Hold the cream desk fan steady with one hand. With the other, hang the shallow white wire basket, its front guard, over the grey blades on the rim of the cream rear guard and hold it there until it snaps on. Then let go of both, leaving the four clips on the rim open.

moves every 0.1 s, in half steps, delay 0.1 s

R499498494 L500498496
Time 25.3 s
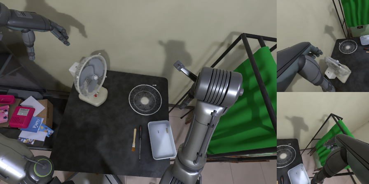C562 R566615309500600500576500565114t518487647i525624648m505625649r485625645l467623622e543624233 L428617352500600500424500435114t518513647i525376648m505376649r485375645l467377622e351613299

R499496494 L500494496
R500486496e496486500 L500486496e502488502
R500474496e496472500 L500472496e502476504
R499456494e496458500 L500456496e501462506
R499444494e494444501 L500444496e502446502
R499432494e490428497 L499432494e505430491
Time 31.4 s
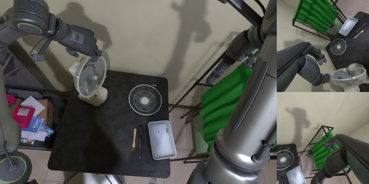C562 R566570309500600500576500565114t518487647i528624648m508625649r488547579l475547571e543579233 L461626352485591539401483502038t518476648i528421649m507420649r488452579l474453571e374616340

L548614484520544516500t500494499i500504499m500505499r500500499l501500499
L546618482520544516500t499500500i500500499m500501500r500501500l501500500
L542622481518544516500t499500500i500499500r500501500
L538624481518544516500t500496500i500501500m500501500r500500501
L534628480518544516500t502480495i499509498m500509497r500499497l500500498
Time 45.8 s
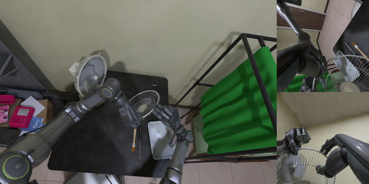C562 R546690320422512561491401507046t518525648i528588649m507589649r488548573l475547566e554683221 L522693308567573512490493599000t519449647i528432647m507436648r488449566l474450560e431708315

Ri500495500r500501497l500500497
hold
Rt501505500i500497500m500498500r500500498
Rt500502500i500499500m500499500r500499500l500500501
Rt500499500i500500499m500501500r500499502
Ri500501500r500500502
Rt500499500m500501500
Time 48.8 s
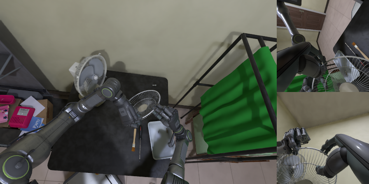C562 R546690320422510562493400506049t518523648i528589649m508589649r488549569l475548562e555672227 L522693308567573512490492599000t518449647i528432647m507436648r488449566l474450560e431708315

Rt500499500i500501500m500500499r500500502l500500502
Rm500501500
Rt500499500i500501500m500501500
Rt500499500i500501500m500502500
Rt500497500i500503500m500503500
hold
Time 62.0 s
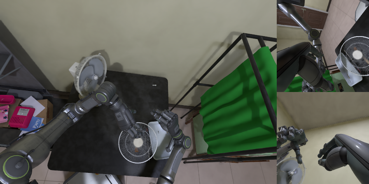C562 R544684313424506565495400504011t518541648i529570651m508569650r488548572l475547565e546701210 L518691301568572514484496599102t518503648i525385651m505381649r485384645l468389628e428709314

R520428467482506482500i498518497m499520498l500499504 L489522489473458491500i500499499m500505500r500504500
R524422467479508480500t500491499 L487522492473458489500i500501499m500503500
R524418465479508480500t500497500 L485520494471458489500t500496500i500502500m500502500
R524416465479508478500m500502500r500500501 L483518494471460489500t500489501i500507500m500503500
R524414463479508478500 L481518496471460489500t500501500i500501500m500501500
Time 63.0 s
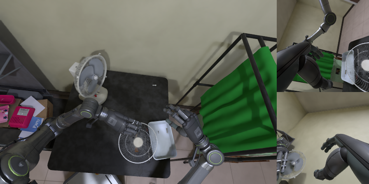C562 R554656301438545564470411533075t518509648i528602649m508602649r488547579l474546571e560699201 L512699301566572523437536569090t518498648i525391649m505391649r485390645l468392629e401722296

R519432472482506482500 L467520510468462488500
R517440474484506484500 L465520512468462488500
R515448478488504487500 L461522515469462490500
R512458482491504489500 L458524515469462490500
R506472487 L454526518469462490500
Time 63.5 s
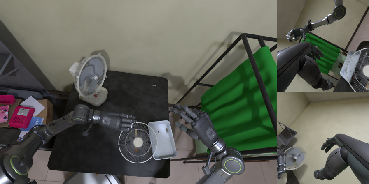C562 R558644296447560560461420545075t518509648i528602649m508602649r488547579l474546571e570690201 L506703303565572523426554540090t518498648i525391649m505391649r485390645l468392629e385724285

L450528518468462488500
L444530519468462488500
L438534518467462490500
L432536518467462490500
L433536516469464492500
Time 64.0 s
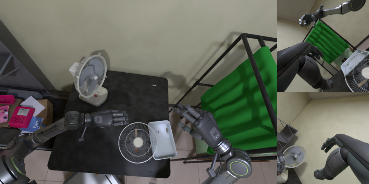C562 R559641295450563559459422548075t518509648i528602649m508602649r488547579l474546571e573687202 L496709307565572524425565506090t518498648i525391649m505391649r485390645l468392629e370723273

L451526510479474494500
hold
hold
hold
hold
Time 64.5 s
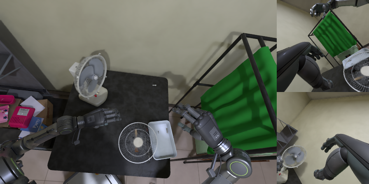C562 R559641295450563559459422548075t518509648i528602649m508602649r488547579l474546571e573687202 L487714310564573523428568485090t518498648i525391649m505391649r485390645l468392629e360720265

hold
hold
L472514501490488497500
L444528505479478494500
L416542506469468494500
L402544504465464494500
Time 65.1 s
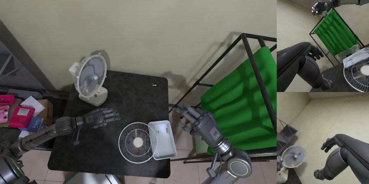C562 R559641295450563559459422548075t518509648i528602649m508602649r488547579l474546571e573687202 L484716310563574523429567478090t518498648i525391649m505391649r485390645l468392629e356718262

L393546501463464496500
L391546497464464498500
L389544497464464498500
L389542497464462500500
L392538503464462500500
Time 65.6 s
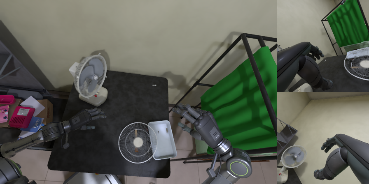C562 R559641295450563559459422548075t518509648i528602649m508602649r488547579l474546571e573687201 L463725311561577519441560446090t518498648i525391649m505391649r485390645l468392629e338706251

L394534509466462498500
L399530518467462496500
L405528530469460494500
L413526543469460490500
L418524556470458487500
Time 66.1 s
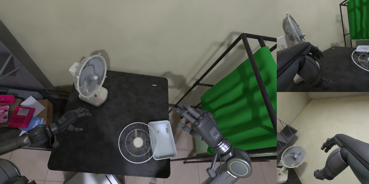C562 R559641295450563559459422548075t518509648i528602649m508602649r488547579l474546571e573687202 L443733313558580514459544420090t518498648i525391649m505391649r485390645l468392629e324690248

L426522569474460483500
L431522583475460479500
L439520596477460477500
L445518607479460472500
L452516619478462470500
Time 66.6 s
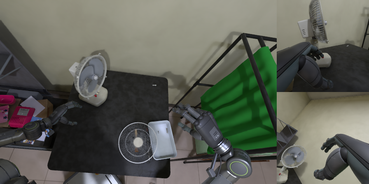C562 R559641295450563559459422548075t518509648i528602649m508602649r488547579l474546571e573687201 L428738327564576515486530405090t518498648i525391649m505391649r485390645l468392629e319679256

L457512628480464468500
L462508636482464468500
L469504641484464468500
L479500644484464466500
L493498640486466465500
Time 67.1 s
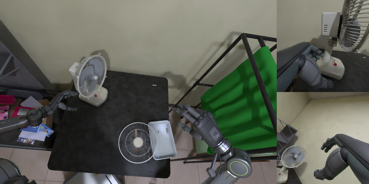C562 R559641295450563559459422548075t518509648i528602649m508602649r488547579l474546571e573687201 L420740352574564521515515402090t518498648i525391649m505391649r485390645l468392629e321676270

L515500621486470467500
L534502597489476473500
L534502560492484481500
hold
hold
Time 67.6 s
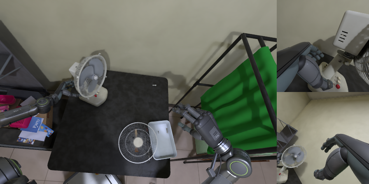C562 R559641295450563559459422548075t518509648i528602649m508602649r488547579l474546571e573687201 L423741375582550529534500406090t518498648i525391649m505391649r485390645l468392629e330684281

hold
hold
hold
hold
hold
R502498498 L500498500
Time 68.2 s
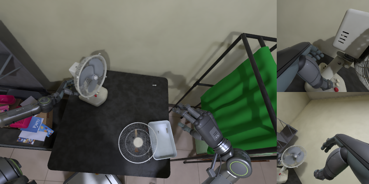C562 R559641295450563559459422548075t518509648i528602649m508602649r488547579l474546571e573687201 L424741377582549531535499406090t518498648i525391649m505391649r485390645l468392629e331685282

hold
hold
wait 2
L512502503t500496500i500503500m500504500r500503500l499504501
L527506509t500495500i500505500m500505500r500505500l499505501
L544512515t500495500m500505500l499503500
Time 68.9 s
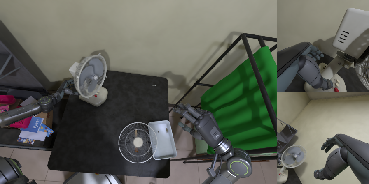C562 R559641295450563559459422548075t518509648i528602649m508602649r488547579l474546571e573686201 L425741377582548531535499406087t518497648i525392649m505393649r485391645l468396630e332686282

L551514518t500495500i500505500m500505500r500505500
L555514518502500502500t500499500i501500500m500501500r500505500
L552514516t500488500i500506500m500503500l499496498
L548512514t500499500i500501500m500501500r500501500l499493498
L542510513t500493500i500504500m500503500r500501500l499496498
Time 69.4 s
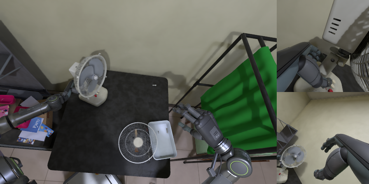C562 R559641295450563559459422548075t518509648i528602649m508602649r488547579l474546571e573686201 L435744381582549531535500406072t518488648i525399649m505398649r485399645l468400632e340696283

L529506509t500503500i500500499m500501500
Li500501500l500502500
Li500499500l499497499
Lt500498500i500503500m500502500r500502500l499493498
Lt500495500i500505500m500505500r500505500l499495498
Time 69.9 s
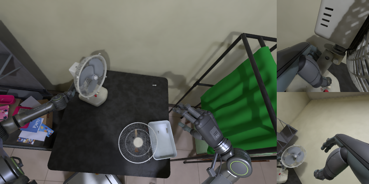C562 R559641295450563559459422548075t518509648i528602649m508602649r488547579l474546571e573686201 L440746383582549531535500406072t518489648i525400649m505399649r485399645l469402632e346701284

Li500505500l499496498
Lt500495500i500505500m500505500r500505500l499498499
Lt500496500i500505500m500505500r500505500l499496498
Lt500496500i500505500m500505500r500505500l499496498
Lt500496500i500505500m500505500r500505500l499492498
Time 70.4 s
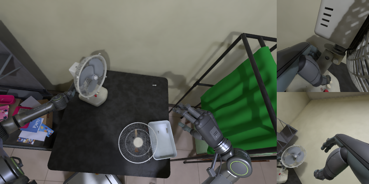C562 R559641295450563559459422548075t518509648i528602649m508602649r488547579l474546571e573686201 L440746383582549531535500406057t518482648i525408649m505407649r485407645l469401632e346701284

Lt500496500i500505500m500505500r500505500l499491498
Lt500496500i500505500m500505500r500505500
Lt500496500i500504500m500505500r500505500
Lt500496500i500504500m500505500r500505500
Lt499496500i500504500m500505500r499500500
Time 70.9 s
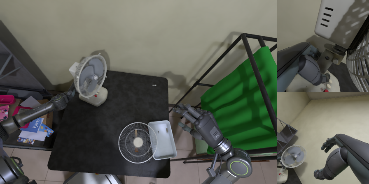C562 R559641295450563559459422548075t518509648i528602649m508602649r488547579l474546571e573686201 L440746383582549531535500406044t518476648i525415649m505414649r485413645l468395630e346701284

Lt499496500i500504500m499500500r500499500
Lt500496500i500504500m500499500
Lt500496500i500504500
Lt500496500i500504500
Lt500496500i500504500
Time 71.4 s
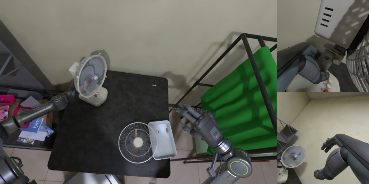C562 R559641295450563559459422548075t518509648i528602649m508602649r488547579l474546571e573686201 L440746383582549531535500406036t518471648i525421649m505414649r485412645l468394630e346701284

Lt500501500i500505500
Lt501492498i500503499m500503499r500502499
Lt502475493i499511497m500508498r500504499l499499500
Lt504461485i499518493m500512496r500506499l499500500
Lt504459483i499520492m500512496r500506499
Lt504460483i499521492m500513496l500501500
Lr501507499l500501500
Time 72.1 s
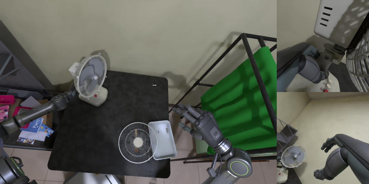C562 R559641295450563559459422548075t518509648i528602649m508602649r488547579l474546571e573686201 L440746383581549531535501406028t518466647i525425648m505416649r485413645l467395630e346701284

Ll500502500
hold
R500498496 Ll500502500
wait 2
L502494496t503462484l500501500
L507492495500502498500
L518492496
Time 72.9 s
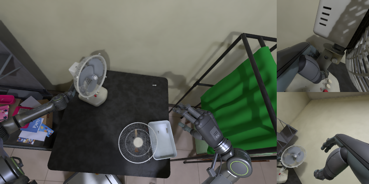C562 R559641295450563559459422548075t518509648i528602649m508602649r488547579l474546571e573686201 L440746383581549531536501407028t518466647i524425648m504416649r485413645l467398630e346701284

L526490495500504498500
L529494492498504500500t502474489i500513496m501508498r500511497l500501500
L537494491500506500500t502485494i500513496m500504500r500509498
L543494493500506500500i500514495l500501500
R502500496 L541496493500506500500t502485494i499518493m500503500r500501501l500501500
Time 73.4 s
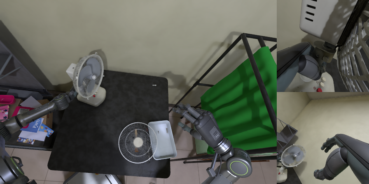C562 R559641295450563559459422548075t518509648i528602649m508602649r488547579l474546571e573686201 L444745383582549529533500406000t519444641i524434646m505430645r486422643l467400630e348703285

L530496494t504479490i499517494m500503500r500500501
L517496494t504479489i499517494m500503499r500500501l500501500
Lt505478488i500518493m500503499r500502500l500501500
Lt505478488i499520492m500504499r500502500
Lr500502500l500501500
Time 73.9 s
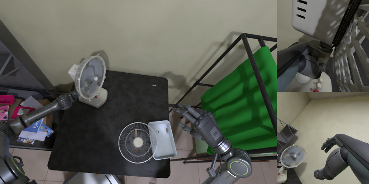C562 R559641295450563559459422548075t518509648i528602649m508602649r488547579l474546571e573687201 L450745382583548527531500405000t518442642i525434648m505433645r486426643l467401630e351705285

L500496498500500500500i498520492m500504499r500502500
Lt505480489r500502500
Lt504487493i500516494m500502500
Lt504482490i498518492m501503499r500502500l500501500
L500496496t503490495i497512495m500499500r500498501
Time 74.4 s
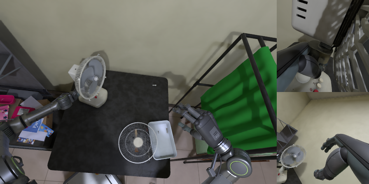C562 R559641295450563559459422548075t518509648i528602649m508602649r488547579l474546571e573687201 L450745382584548526530499405000t518441641i527435648m505435646r486429643l467403630e351705286

L497496494t501513504i498495500m500488502r499487502
L495496495t500536507i500476502m500481503r500483501l500499500
Lt501540507i500476501m500475503r500479500
L494498497t500531503i499472500m500481501r500487500
R500498496 L492498497i498487499
L490498497i499495500
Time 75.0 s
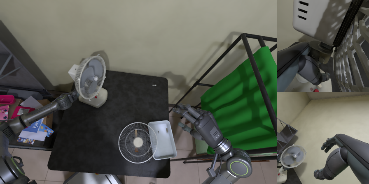C562 R559641295450563559459422548075t518509648i528602649m508602649r488547579l474546571e573687201 L449745382584548526531499405051t518478648i526410649m505409649r486407645l467402630e351705285

L489498495r500499500
L489496495
L487496495
L485496494
L483498494
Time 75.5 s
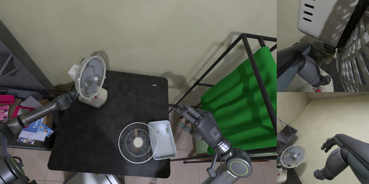C562 R559641295450563559459422548075t518509648i528602649m508602649r488547579l474546571e573687201 L447745381583548527531499405060t518483648i525405649m505405649r485405645l467402630e349703285

L481498492
L477498493
L475496493502498500500
L473496493
L473498491
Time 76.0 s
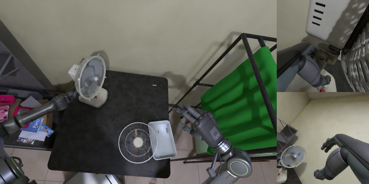C562 R559641295450563559459422548075t518509648i528602649m508602649r488547579l474546571e573687201 L443745380583548527531500405060t518483648i525405649m505405649r485405645l467402630e346701284

L473498491
L475498491
L477496493
L479498494
L485496496
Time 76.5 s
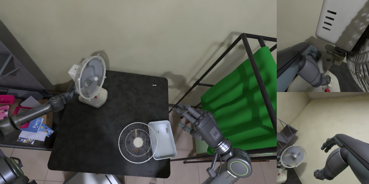C562 R559641295450563559459422548075t518509648i528602649m508602649r488547579l474546571e573687201 L438745379583548528532500405060t518483648i525405649m505405649r485405645l467402630e342698283

hold
L496498497
L498498496
Lt500499500i500501500m500501500r500501500l500499500
Lt500496500i500504500m500504500r500504500l500503500
Lt500495500i500505500m500505500r500505500
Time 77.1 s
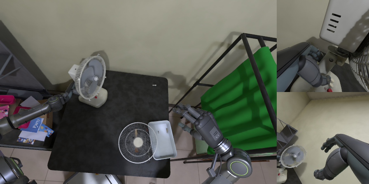C562 R559641295450563559459422548075t518509648i528602649m508602649r488547579l474546571e573687201 L436745379583548528532500405060t518483648i525405649m505405649r485405645l467402630e341697282

Lt500495500i500505500m500505500r500505500
Lt500496500i500505500m500505500r500505500l500503500
Lt500497500i500506500m500505500r500505500l500503500
Lt500497500i500506500m500505500r500505500l500503500
Lt500497500i500506500m500505500r500505500l500503500
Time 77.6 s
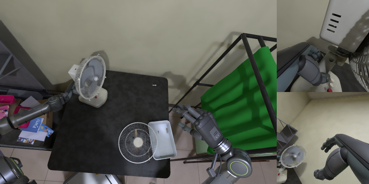C562 R559641295450563559459422548075t518509648i528602649m508602649r488547579l474546571e573687201 L436745379583548528532500405046t518477648i525413649m505413649r485412645l467407630e341697282

Lt500496500i500506500m500501500r500505500l500503500
Lt500499500i500502500r500506500l500504500
Lt501482496i500509497m500505498r500505500l500506500
Lt503466490i500517494m500510497r500505499l500509500
Lt504457485i499523493m500513496r500507498
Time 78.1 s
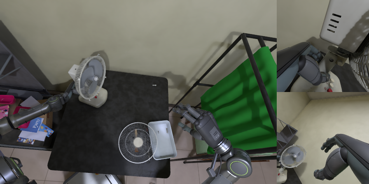C562 R559641295450563559459422548075t518509648i528602649m508602649r488547579l474546571e573687201 L436745379583548528532500405041t518475648i525418649m505415649r485419645l467412630e341697282

Li499522493
Lt504458485i499523493m501513496l501503500
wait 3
L504496498
L508496497
L516496496500502500500
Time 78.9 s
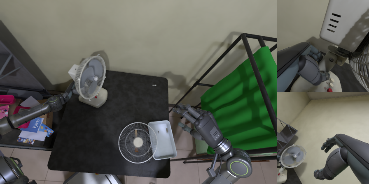C562 R559641295450563559459422548075t518509648i528602649m508602649r488547579l474546571e573687201 L436745379583548528531500405038t518473648i525419649m505416649r485420645l468421630e341697282

L524496497
L534496496500504500500
L538496495500506498500
L540496495500506498500
L538496495500506498500
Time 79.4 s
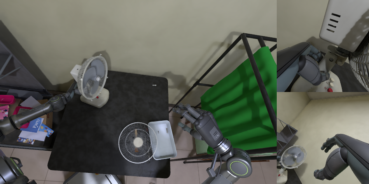C562 R559641295450563559459422548075t518509648i528602649m508602649r488547579l474546571e573687201 L440745379583549526530500405038t519473648i525419649m505416649r485420645l468421630e343699283

L532496496500506500500
L526496495
L516496496
hold
hold
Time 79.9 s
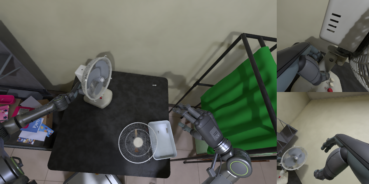C562 R559641295450563559459422548075t518509648i528602649m508602649r488547579l474546571e573687201 L446745378584549523527500404038t519473648i525419649m505416649r485420645l468421630e347702284

hold
L510496497500502498500
L518496496500504498500
L528496495
L534496494500506500500
L540496495500508500500
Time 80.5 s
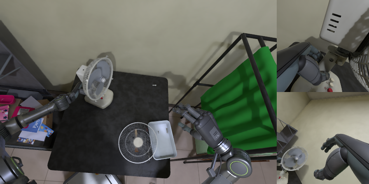C562 R559641295450563559459422548075t518509648i528602649m508602649r488547579l474546571e573687201 L448745378585548522525500403038t518473648i525419649m505416649r485420645l468421630e348703284

L544496495500508500500
L550496494500510500500
L556496493500510500500
L562496493498512500500
L566496492500512500500
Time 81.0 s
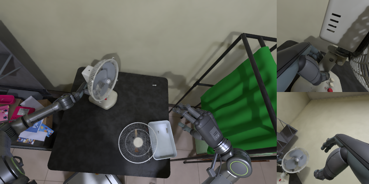C562 R559641295450563559459422548075t518509648i528602649m508602649r488547579l474546571e573687201 L457745377586549517520501402038t519473648i525419649m505416649r485420645l468421630e354707285

L569496492500512500500
L569496492500512500500
L569496492500512498500t503458484r501507498
L569496492500512498500
L570496494500512500500
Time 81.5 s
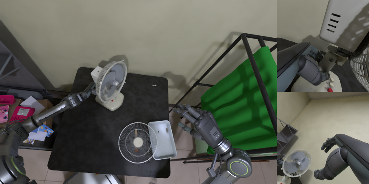C562 R559641295450563559459422548075t518509648i528602649m508602649r488547579l474546571e573687201 L471745376587549510512501401038t518473648i525419649m505416649r485420645l468421630e363713288

L569496492500514500500
L570494494500514500500
L569496492498514500500
L569496492498512500500
L569494492500512500500
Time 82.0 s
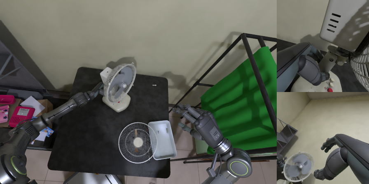C562 R559641295450563559459422548075t518509648i528602649m508602649r488547579l474546571e573687201 L484745375587549502503500400038t518473648i525419649m505416649r485420645l468421630e374717290

L569496492500512500500
L570496494500512500500
L570496494500512500500
L569496492500512500500
L569494492500512500500
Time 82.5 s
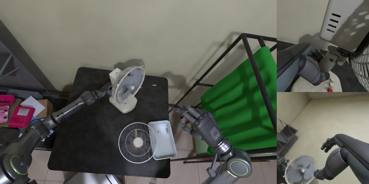C562 R559641295450563559459422548075t518509648i528602649m508602649r488547579l474546571e573687201 L498745374587549495494500400038t518473648i525419649m505416649r485420645l468421630e386720293

L569496492500512498500
L569496492500512498500
L568496494500512500500
L566494492500512500500
L560494493500512500500
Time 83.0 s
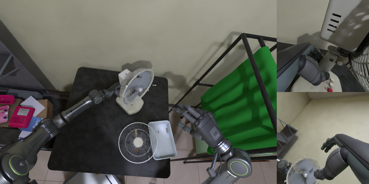C562 R559641295450563559459422548075t518509648i528602649m508602649r488547579l474546571e573687201 L512745372587548488486500401038t518473648i525419649m505416649r485420645l468421630e398722295

L556494493500510500500
R500498496 L550496494500508500500
L542494495500506500500
L535494494500506500500
L530494494
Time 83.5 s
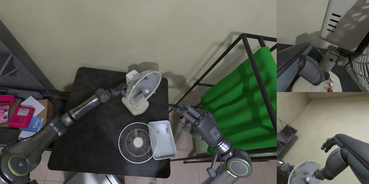C562 R559641295450563559459422548075t518509648i528602649m508602649r488547579l474546571e573687201 L523745372586549482479500402038t518473648i525419649m505416649r485420645l468421630e407722298

L524496495500504500500
hold
hold
hold
hold
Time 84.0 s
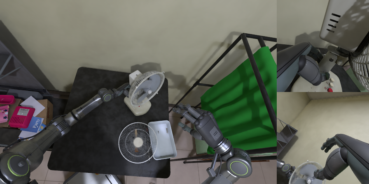C562 R559641295450563559459422548075t518509648i528602649m508602649r488547579l474546571e573687201 L527745371585549480476500403038t518473648i525419649m505416649r485420645l468421630e411722298

Lt502468490i499518495m500510497r501506498
Lt500489498i500506499m500503499r500502500
Lt500501500i500499500m500499500r500499500
Ll500499500
L502496496i500499500m500499500r500499500l500498500
Lt500500499i500499500m500499500r500499500
Lt500502500i500497500m500497500r500497500l500496500
Lt500506500i500493500m500493500r500492500l500492500
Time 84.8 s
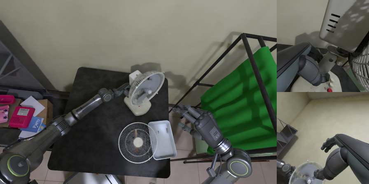C562 R559641295450563559459422548075t518509648i528602649m508602649r488547579l474546571e573687201 L527745371585549480477500403043t518476647i525416649m505414649r485418645l468419630e411722298

Lt500508500i500491500m500491500r501490500l500485500
Lt500509500i500490500m500489500r500486500l500486499
Li500493500m500493500r500491500l500489499
Lt500503500m500497500l500494500
Li500498500m500501500l500497500
